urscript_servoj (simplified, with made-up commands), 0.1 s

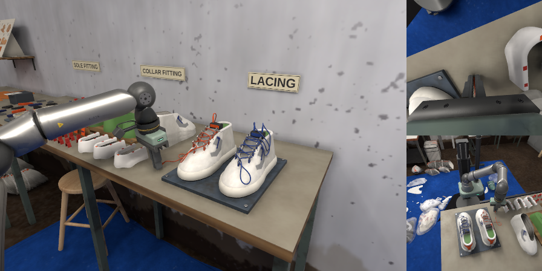R joints -69 58 -101 89 60 92 -11, 551 149 16, 14 -4 -99, 26 97 0, 4. Torso joints 245. Base. Camera 69 -349 374, 77 52 -36, 56 -83 0
servoj([-1.1958, 1.0160, -1.7692, 1.5461, 1.0401, 1.6109, -0.1931])
rq_move(245)
set_torso([0.245])
set_base([0.000, 0.000, 0.0000])

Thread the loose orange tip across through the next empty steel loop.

servoj([-1.2010, 1.0156, -1.7698, 1.5514, 1.0407, 1.6084, -0.1928])
rq_move(212)
set_base([0.000, 0.000, 0.0001])
